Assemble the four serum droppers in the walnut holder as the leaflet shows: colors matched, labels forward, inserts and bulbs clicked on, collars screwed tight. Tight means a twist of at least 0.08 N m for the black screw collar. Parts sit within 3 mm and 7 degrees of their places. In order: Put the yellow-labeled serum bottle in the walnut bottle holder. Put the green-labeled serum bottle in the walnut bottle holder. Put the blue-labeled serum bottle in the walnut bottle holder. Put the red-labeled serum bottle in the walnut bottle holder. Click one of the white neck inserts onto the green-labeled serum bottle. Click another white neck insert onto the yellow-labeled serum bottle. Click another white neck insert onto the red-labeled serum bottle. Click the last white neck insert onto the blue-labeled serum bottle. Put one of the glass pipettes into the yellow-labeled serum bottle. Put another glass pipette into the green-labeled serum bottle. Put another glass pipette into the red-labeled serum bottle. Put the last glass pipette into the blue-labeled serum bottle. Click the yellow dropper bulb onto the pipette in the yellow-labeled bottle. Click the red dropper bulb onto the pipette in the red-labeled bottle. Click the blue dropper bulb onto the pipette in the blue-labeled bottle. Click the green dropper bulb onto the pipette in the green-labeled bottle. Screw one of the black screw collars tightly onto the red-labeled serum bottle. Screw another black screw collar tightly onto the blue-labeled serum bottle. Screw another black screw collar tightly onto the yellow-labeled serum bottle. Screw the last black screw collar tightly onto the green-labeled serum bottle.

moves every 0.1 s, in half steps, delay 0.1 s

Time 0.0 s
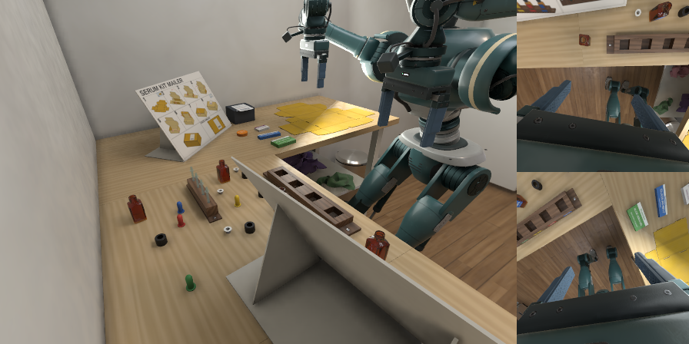C530 R544548475500600500474500597110e553504549 L572554376501600500474500597110e642495350

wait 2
L502498496500498500500
L505498491502496501500
L506496488503492504500
L509494482503488504500e522504496
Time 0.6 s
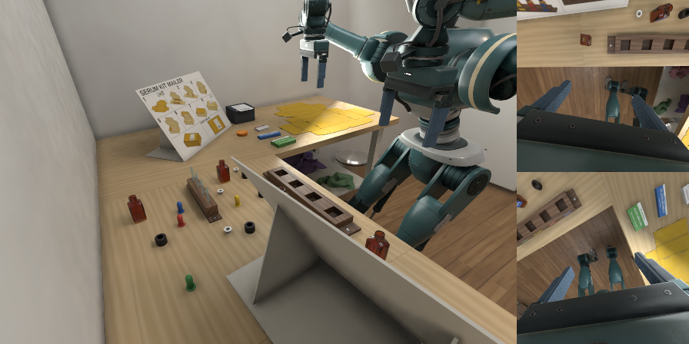C530 R544548475500600500474500597110e553504549 L572554375500600501472499596110e643495350

L512492477503486504500e529502497
L515492476504484505500e532508494
L516494472506482505500e539516491
L519496472508480506500e541520490
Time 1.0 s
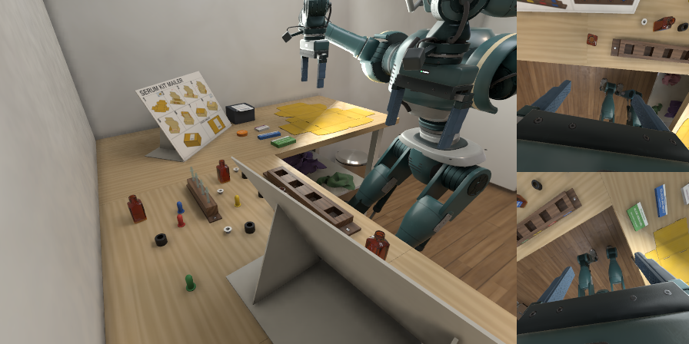C530 R544548475500600500474500597110e553504549 L575552370496600504462495592110e649497348

L519496472510480507500e544524489
L520498474512478508500e544530489
L519502476516478508500e542538488
L519506481518478509500e544542489
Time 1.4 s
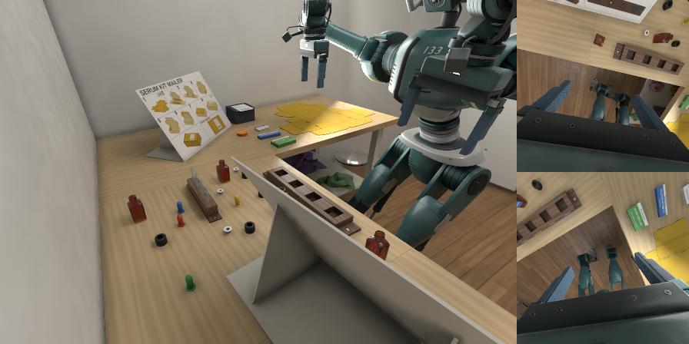C530 R544548475500600500474500597110e553504549 L579552364489599511448485584110e658503346

L516508486519478507500e538548488
L513510493520482508500e529554488
L505514498523484507500e524560488
L501516507523486507500e514560489
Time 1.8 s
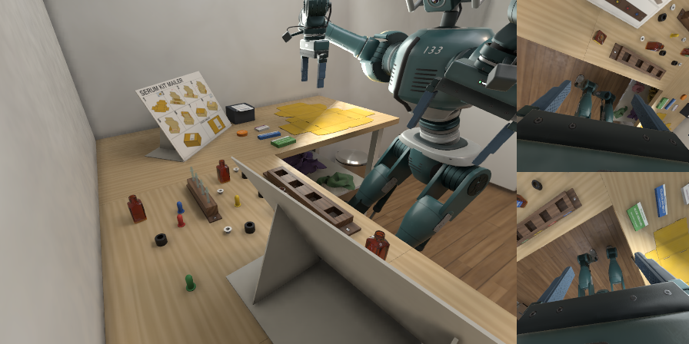C530 R544548475500600500474500597110e553504549 L582553361480595524438469572110e666514343

L494516517524488506500e505562489
L486514527524492506500e492562489
L482514536524496506500e486562488
L475512544524500506500e473564491
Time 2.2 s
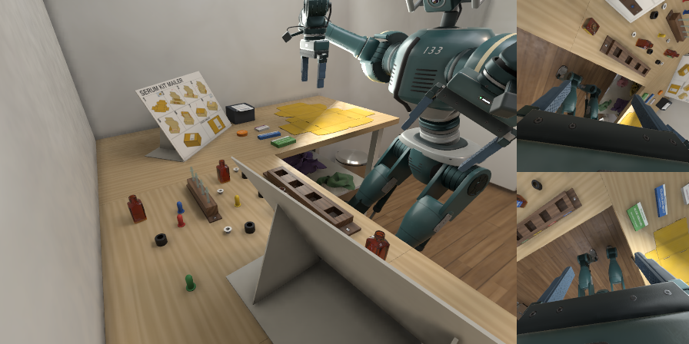C530 R544548475500600500474500597110e553504549 L580557366473588539434454560110e668527341

Re500498500 L472508551523504503500e462560492
L468508553518508500500e454550492
L465508556511512501500e439542496
L466512557505516498500e438534498
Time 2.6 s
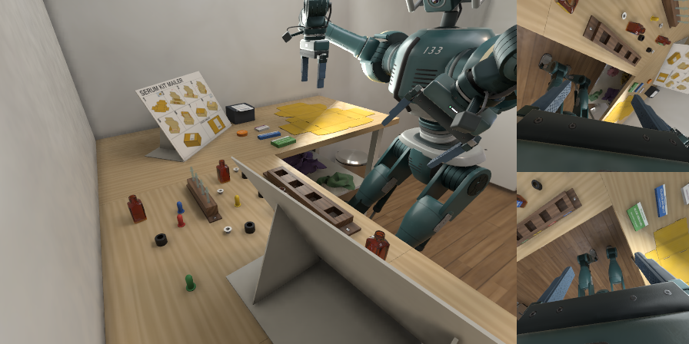C530 R544548475500600501474500597110e553504549 L574559377473581553438444554110e660540339

L467518555501520498500e432524501
L467520551495522497500e428514504
L469522547487522495500e427504505
L472524542479522496500e426494509
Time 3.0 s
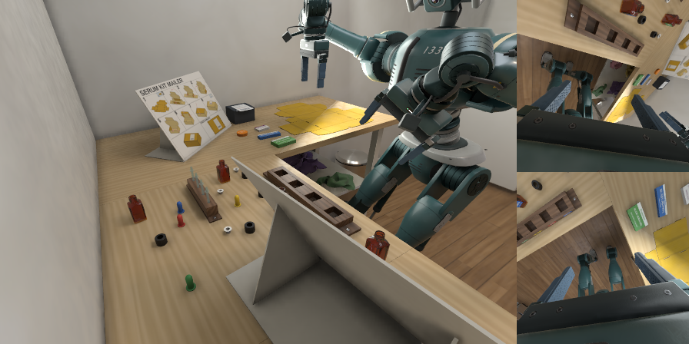C530 R544548475500600501474499597110e553504549 L567563388484582555445446564110e645546339

L472524537477522497500e432484510
L475520532475522496500e435478512
L477516527474520498500e435474516
L481514519472518497500e442470517
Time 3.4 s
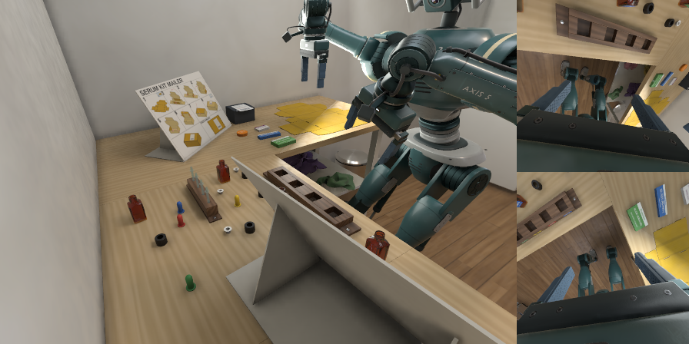C530 R544548475500600501474499597110e553504549 L561568396494591541456461581110e629543341

L482510513471516499500e452464516
L482506509473514500500e456464516
L484504505473514500500e465466516
L487502500475512501500e469466516
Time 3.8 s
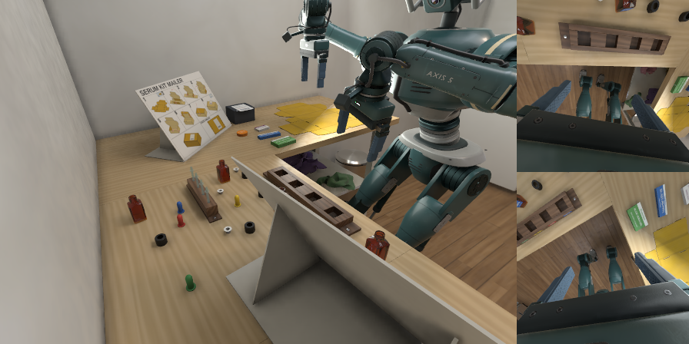C530 R544548475500600500474500597110e553504549 L557570399499598522466479592110e618536345

L489500499478508500500e475472514
L490498497482506500500e477474515
L491498495484506501500e483478511
L494498495487504500500e489482508
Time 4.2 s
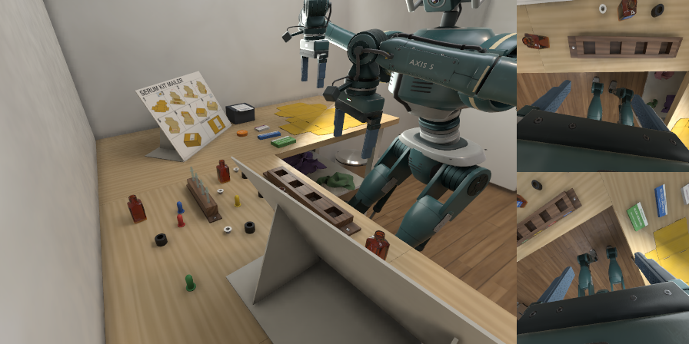C530 R544548475500600500474500597110e553504549 L555570398500600506473494596110e612529348

L496498498491502500500e492484507
hold
hold
L500500500
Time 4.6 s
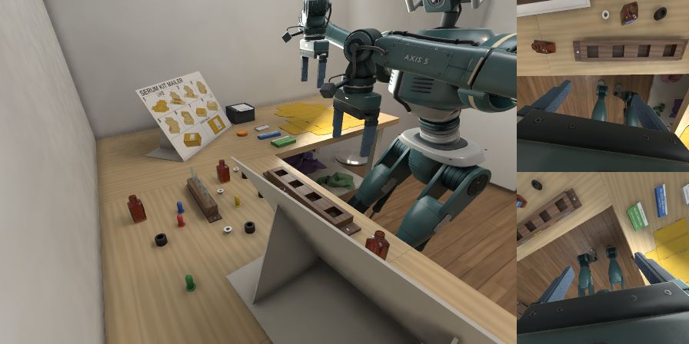C530 R544548475500600500474500597110e553504549 L554569398500600500474500597110e610526350

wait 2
B501500501
B508501505
B520502512
B533504519
B544505526
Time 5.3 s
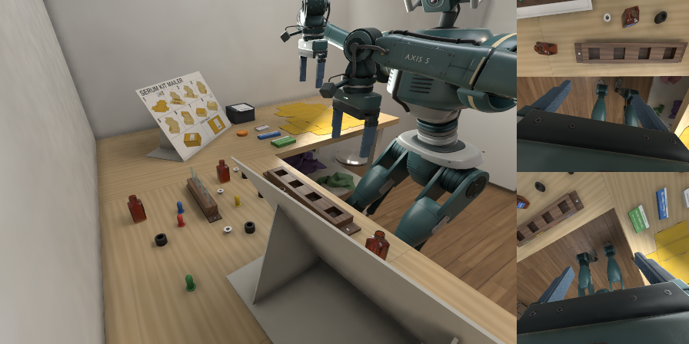C530 R541548472500600500472500596110e548504546 L552569395500600500472500596110e609526348

B553506532
B559507536
B562508537
B562508537
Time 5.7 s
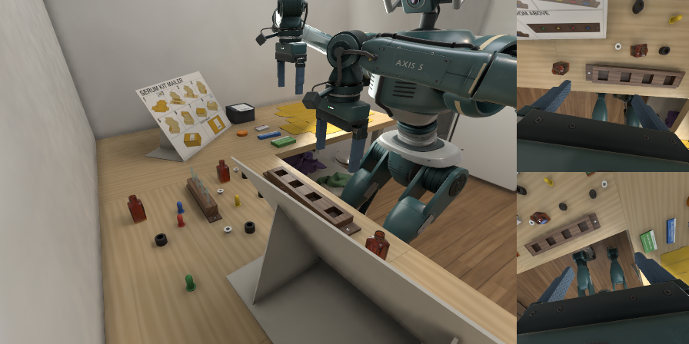C530 R521548454500600500464500593110e522504528 L539569378500600500464500593110e601526336

B558508535
B551507531
B542505526
B531504519
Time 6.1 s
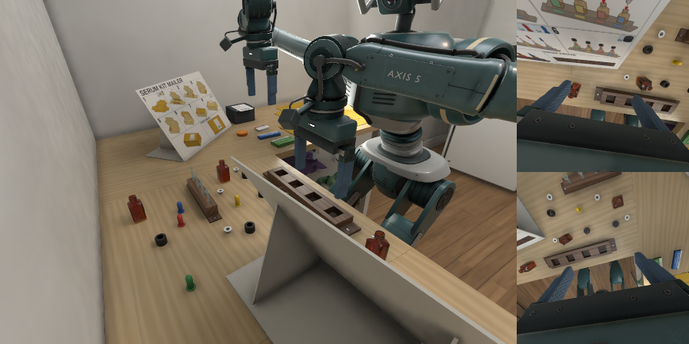C530 R500548430500600501454500589110e494504504 L526570357500600501454500589110e592526322

B519502511
hold
hold
hold
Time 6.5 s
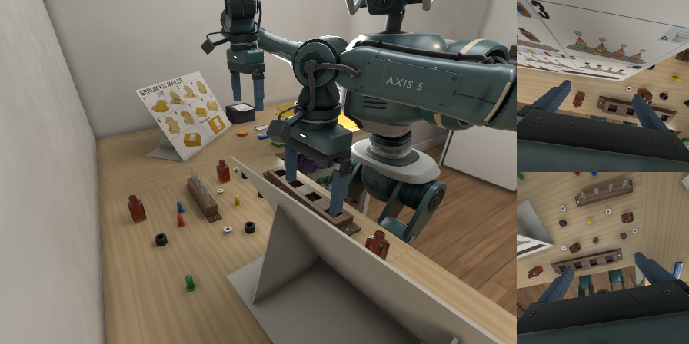C530 R493548421500600501451499587110e484504495 L522570348500600501451499587110e589526316

hold
hold
hold
hold
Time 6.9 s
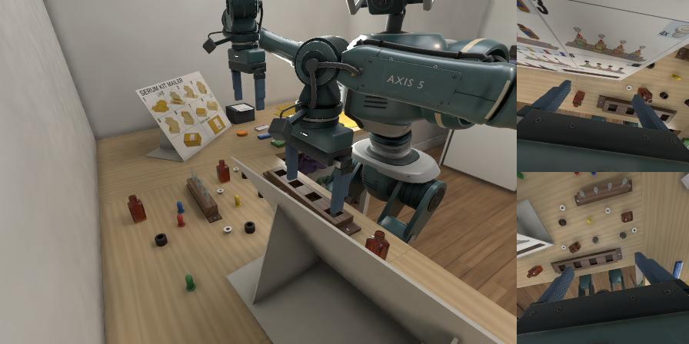C530 R494548421500600501451500587110e484504495 L522569349500600501451500587110e589526317

E497501
E483508
E465515
E457518
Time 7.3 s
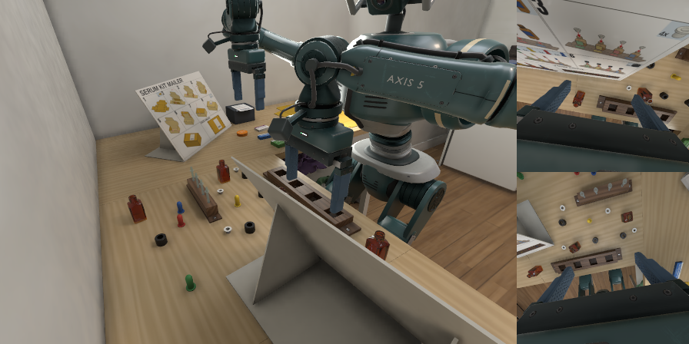C530 R494548421500600501451500587110e484504495 L522569349500600500451500587110e589526317

E467514
hold
hold
hold
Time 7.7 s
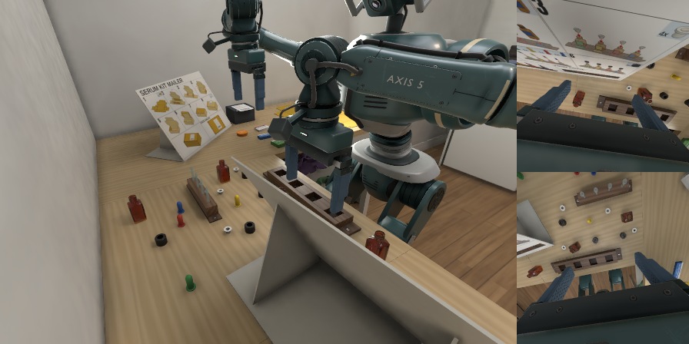C530 R494548421500600501451500587110e484504495 L522569349500600500451500587110e589526317

hold
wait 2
L516512501500502500500
L537526501500504500460
L560540502500506500460
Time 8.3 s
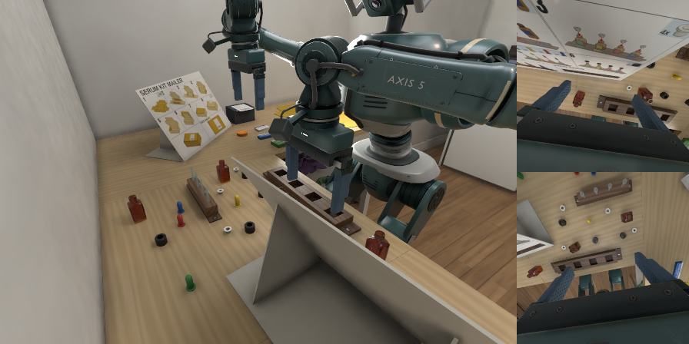C530 R494548422500600500451500587110e484504495 L524570349500600500451500587110e590526316

L573552503500510500460
L581558503500512500460
L583558502500512500466
L584556505498510499500
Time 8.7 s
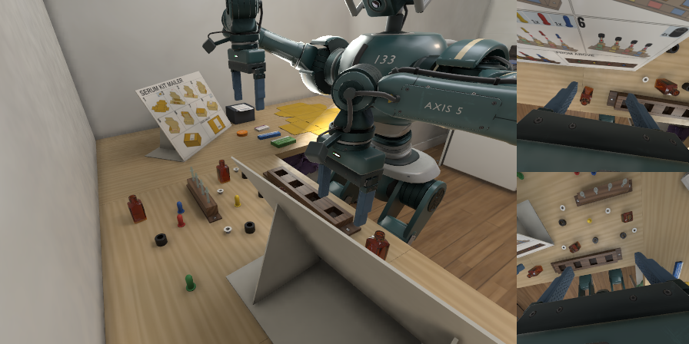C530 R494548421500600500451500587110e484504495 L539581350500600500457500590083e604532313

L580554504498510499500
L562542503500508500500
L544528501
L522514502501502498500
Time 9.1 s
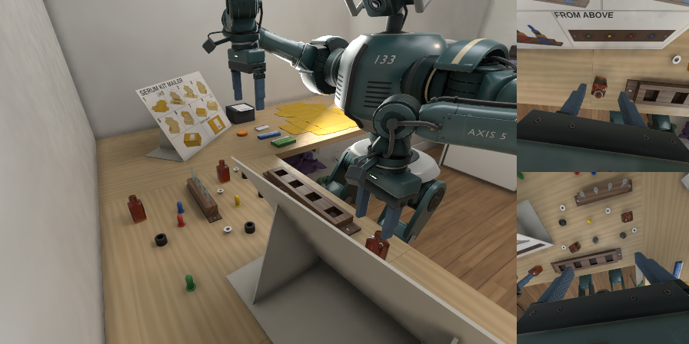C530 R494548421500600500451500587110e484504495 L555592351499600500464500593058e620536313

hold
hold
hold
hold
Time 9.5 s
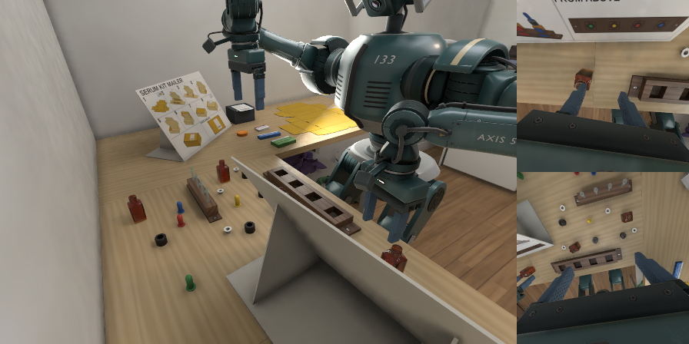C530 R494548421500600500451500587110e484504495 L558594351500600500465500594058e623536314

hold
hold
L502488492500502500500
L506476483
L512476472500504500500
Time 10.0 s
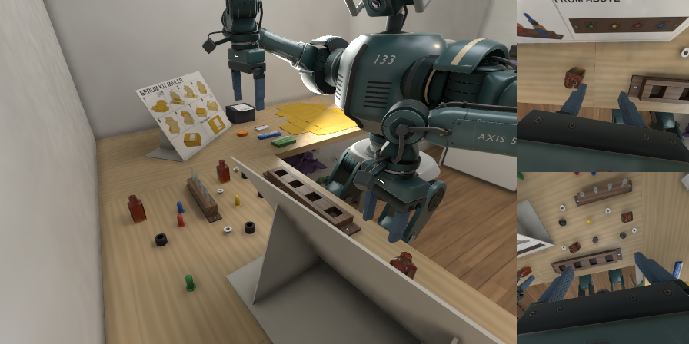C530 R494548421500600501451500587110e484504495 L558593350500600500465500594058e624536314

L515486465500506500500
L518504455500506500500
L522516450500508500500
L519522458
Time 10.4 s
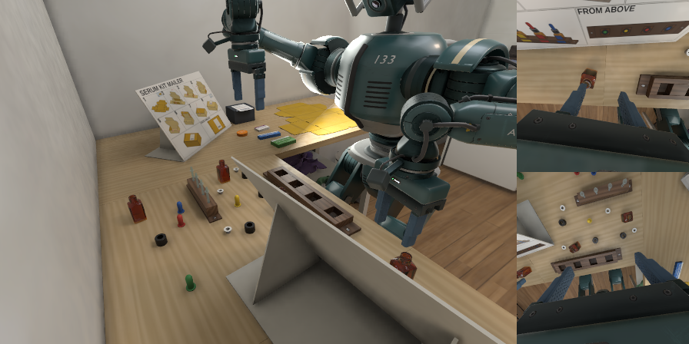C530 R494548421500600500451500587110e484504495 L561590343500600500469500595058e631536315

L512518470500504500500
L507510485
hold
hold
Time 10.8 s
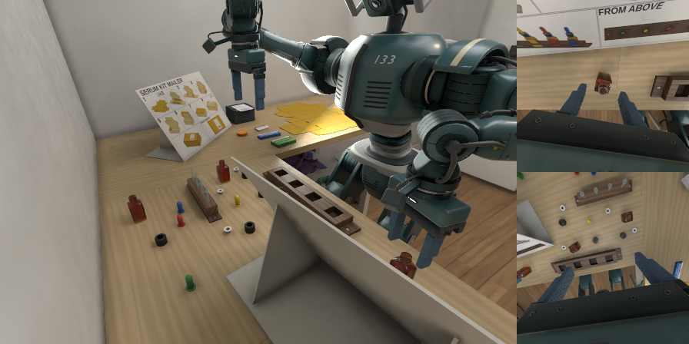C530 R494548421500600500451500587110e484504495 L564593336500600501472499596058e637536317

L500500500
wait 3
L502514501500502500500
L502530504
L503542502498502499500
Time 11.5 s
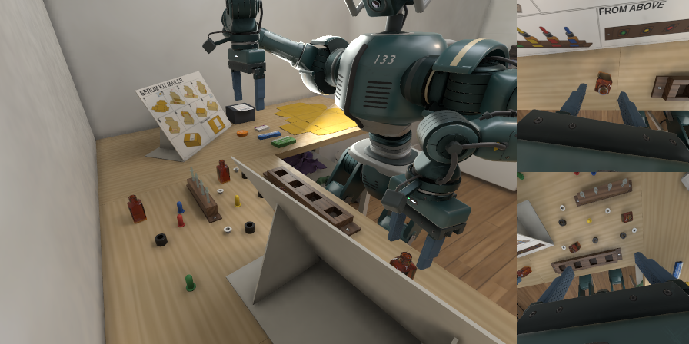C530 R494548422500600500451500587110e484504495 L564595336500600500473500596058e637536317

L502546501
L502544501500502500500
L500536500
L500526500
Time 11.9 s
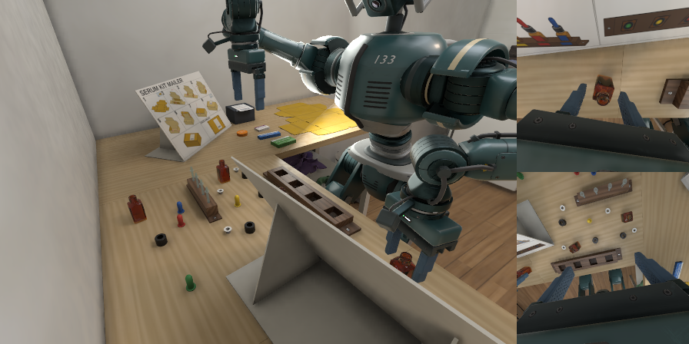C530 R494548421500600500451500587110e484504495 L565603336500600500474500596058e636538317

L499518502
hold
L500502500
hold
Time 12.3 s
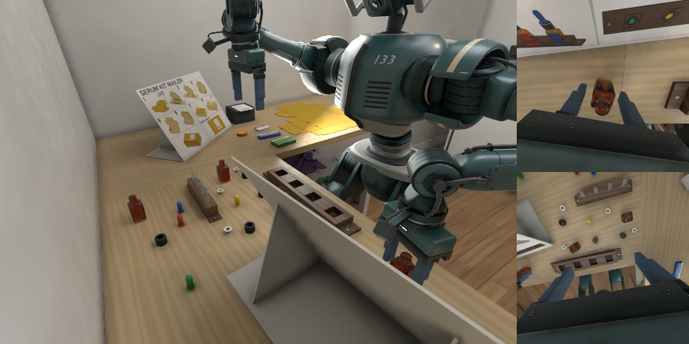C530 R494548421500600501451500587110e484504495 L564608337500600500474500597058e635539317

L501500498500500500466
hold
L500500500
hold
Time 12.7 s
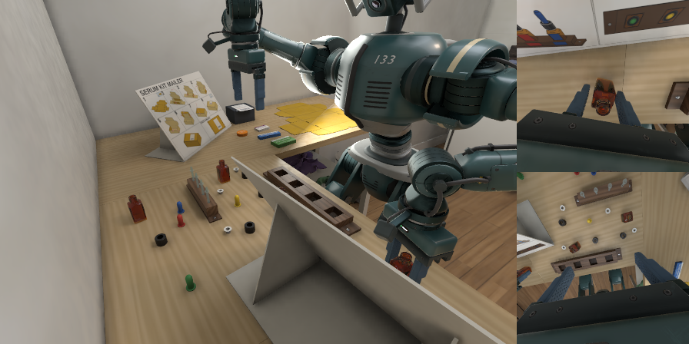C530 R494548421500600501451500587110e484504495 L565608336500600500474500597042e636539317

hold
hold
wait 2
L499482502
L498464508500498500500
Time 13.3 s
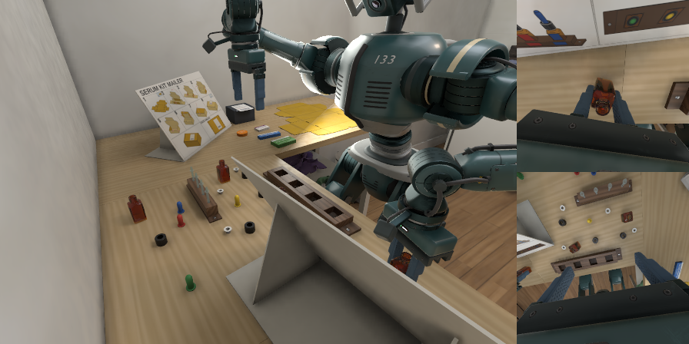C530 R494548421500600501451500587110e484504495 L565608336500600500474500597033e636539317

L488454528500496500500
Re500500500 L475456553500494500500e458490488
L463462576500492500500
L456468590500490500500
